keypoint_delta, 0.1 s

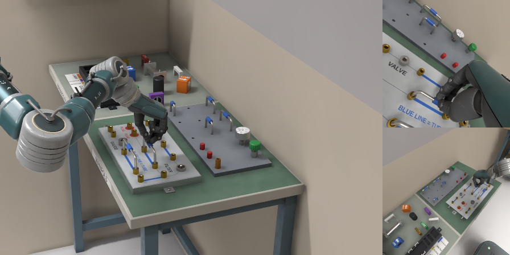R -86 769 1449, 1 100 0, 93 -1 37, 0, tips 15 40 124, 23 49 125, 7 49 123, -10 41 63, -22 39 57. Base. Camera 840, 1 45 89, 100 -2 0

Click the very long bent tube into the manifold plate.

R502501500499499500499499500t501506498i499497499m500498501r500500500l501500500 B500500500
